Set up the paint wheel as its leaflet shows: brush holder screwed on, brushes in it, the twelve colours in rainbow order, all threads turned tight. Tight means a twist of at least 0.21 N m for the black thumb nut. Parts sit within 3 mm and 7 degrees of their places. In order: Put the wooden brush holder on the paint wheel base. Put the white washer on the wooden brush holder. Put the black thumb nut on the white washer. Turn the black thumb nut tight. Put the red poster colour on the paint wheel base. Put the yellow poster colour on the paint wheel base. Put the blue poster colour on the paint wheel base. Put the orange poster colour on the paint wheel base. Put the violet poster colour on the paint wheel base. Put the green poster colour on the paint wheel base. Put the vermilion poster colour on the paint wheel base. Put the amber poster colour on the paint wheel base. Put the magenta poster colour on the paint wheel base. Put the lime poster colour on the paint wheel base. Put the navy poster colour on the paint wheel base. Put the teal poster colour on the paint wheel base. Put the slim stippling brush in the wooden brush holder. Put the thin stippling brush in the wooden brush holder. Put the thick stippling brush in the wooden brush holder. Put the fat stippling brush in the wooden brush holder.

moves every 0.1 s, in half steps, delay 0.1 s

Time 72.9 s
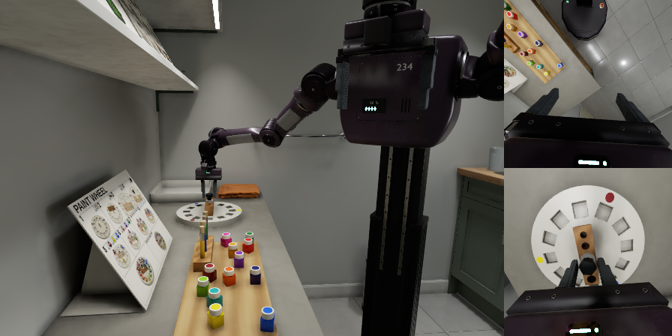C511 R452595583500600500403500476037e522518558 L548499374500600500578500437110e624422385

R504498501500388500500
R503496499500388500500
R503496499500386500500
R503498499499386502500
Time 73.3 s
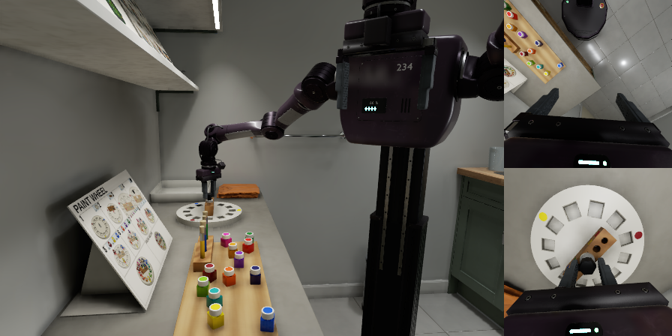C511 R452595583500600500456500410037e521512561 L548499374500600500578500437110e624422385

R504498501499388502500
R504496501502386501500
R503498499502386501500
R503498499500388500500
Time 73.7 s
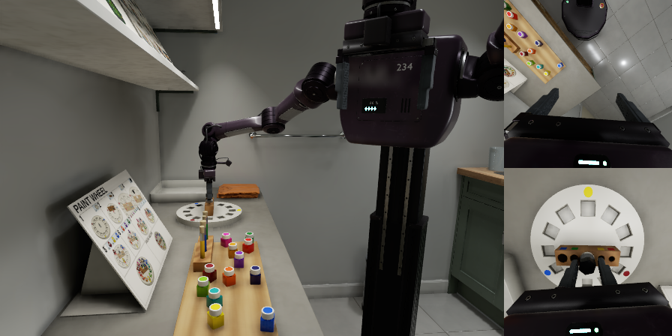C511 R453595583500600500541500409037e521507564 L549499374500600500578500437110e624422385

R503496499500388500500
R503498499499386502500e492480504
R504498501499386502500
R503496499502388501500
